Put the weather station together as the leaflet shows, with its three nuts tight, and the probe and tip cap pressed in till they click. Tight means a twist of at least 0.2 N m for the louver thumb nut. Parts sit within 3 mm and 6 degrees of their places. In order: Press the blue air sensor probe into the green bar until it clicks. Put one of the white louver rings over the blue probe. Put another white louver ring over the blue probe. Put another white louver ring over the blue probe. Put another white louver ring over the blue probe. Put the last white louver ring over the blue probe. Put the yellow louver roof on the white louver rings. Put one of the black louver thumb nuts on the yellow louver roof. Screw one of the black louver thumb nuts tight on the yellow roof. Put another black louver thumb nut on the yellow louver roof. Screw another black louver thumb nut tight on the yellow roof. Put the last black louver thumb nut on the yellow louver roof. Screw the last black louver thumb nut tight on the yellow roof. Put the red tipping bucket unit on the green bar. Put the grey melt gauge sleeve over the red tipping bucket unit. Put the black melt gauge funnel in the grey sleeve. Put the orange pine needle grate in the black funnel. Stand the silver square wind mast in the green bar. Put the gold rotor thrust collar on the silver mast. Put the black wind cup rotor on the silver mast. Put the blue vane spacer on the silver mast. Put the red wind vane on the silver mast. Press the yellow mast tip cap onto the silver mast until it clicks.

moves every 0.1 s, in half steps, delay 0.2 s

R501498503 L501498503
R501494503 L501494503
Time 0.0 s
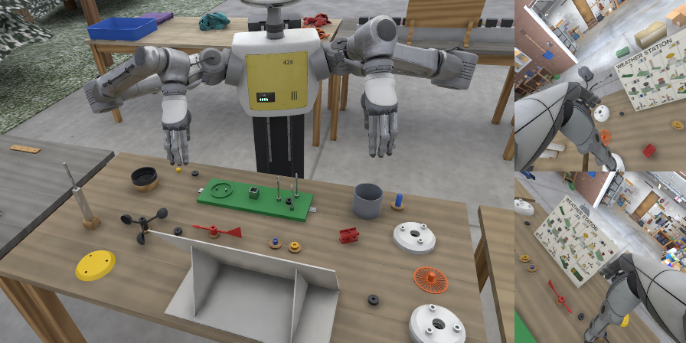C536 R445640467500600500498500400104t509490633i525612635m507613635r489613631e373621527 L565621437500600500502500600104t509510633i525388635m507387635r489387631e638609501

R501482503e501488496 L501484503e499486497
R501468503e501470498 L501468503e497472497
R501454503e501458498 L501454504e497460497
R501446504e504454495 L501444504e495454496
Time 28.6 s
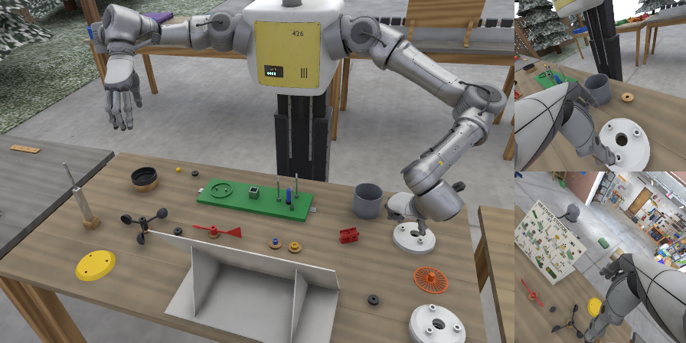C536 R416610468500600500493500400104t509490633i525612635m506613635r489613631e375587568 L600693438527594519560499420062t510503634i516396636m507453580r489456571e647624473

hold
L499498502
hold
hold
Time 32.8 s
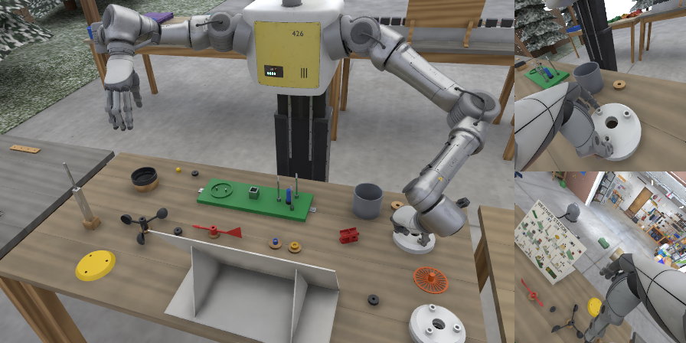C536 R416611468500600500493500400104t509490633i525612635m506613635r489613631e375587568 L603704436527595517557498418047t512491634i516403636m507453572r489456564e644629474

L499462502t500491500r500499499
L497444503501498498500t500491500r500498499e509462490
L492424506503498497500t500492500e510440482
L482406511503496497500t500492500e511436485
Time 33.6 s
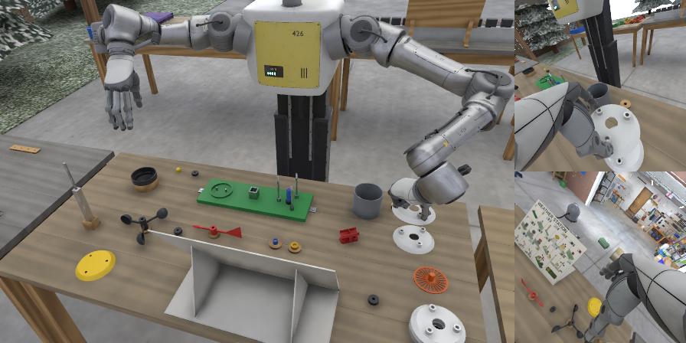C536 R416610468500600500493500400104t509490633i525612635m506613635r489613631e375587568 L598678438529594518559497419047t512491634i516403636m507452569r489453561e649614472

L406466545505494497500t500492500
L398482549505496497500t500491500
L397490553503496499500t500491500
L395494552503494499500t500492500
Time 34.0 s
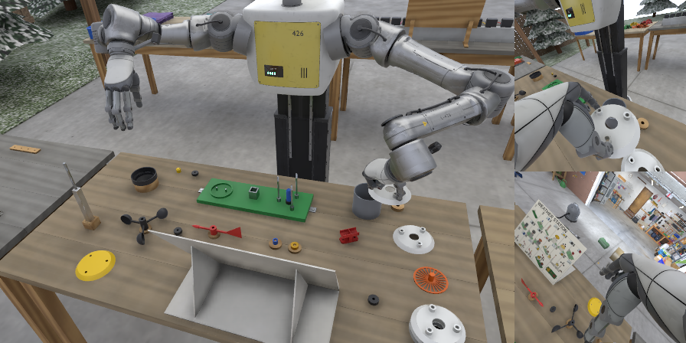C536 R416611468500600500493500400104t509490633i525612635m506613635r489613631e375587568 L581668447531593521562497421047t512491634i516403636m507452569r489453561e646612468

L397494553503494499500t500492500
L397494553504496499500t500492500e436528464
L395496552504496499500t500492500
L395496552503496499500t500492500
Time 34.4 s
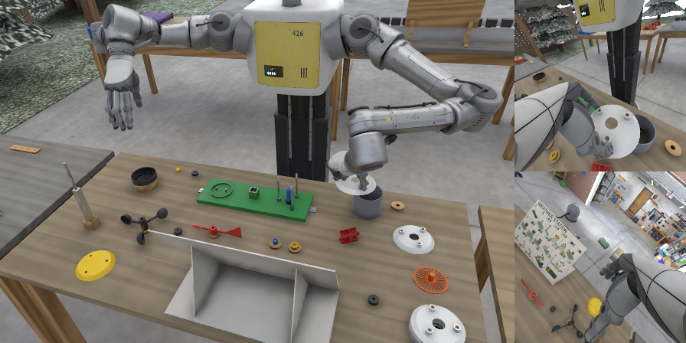C536 R416610468500600500493500400104t509490633i525612635m506613635r489613631e375587568 L559667457532592523564497423047t512491634i516403636m507452569r489453561e636618462

L395494552503494499500t500491500
L397496553503494499500t500491500
L399500553503496499500t500492499
L402510550503496499500t499492499
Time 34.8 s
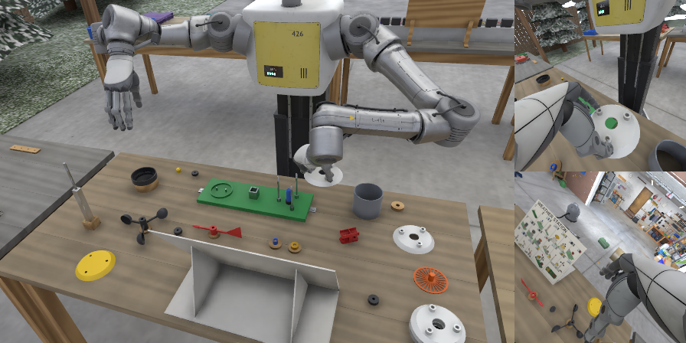C536 R416611468500600500493500400104t509490633i525612635m506613635r489613631e375587568 L537666468534590526566497425047t512491634i516403636m507452569r489453561e621623455

L412520545503496499500t499492500
L437534532502496501500t499492500i501508500
L464544520t499492500
L486542510499498502500t499491500
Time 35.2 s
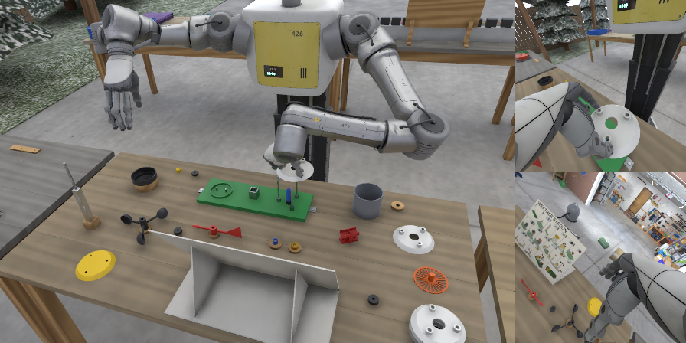C536 R416611468500600500493500400104t509490633i525612635m506613635r489613631e375587568 L517669477535589529568497426047t512491634i516403636m507452569r489453561e602630451

L499530504t499491500
L502514501t499491500
Lt499491500
L501500503t499492499
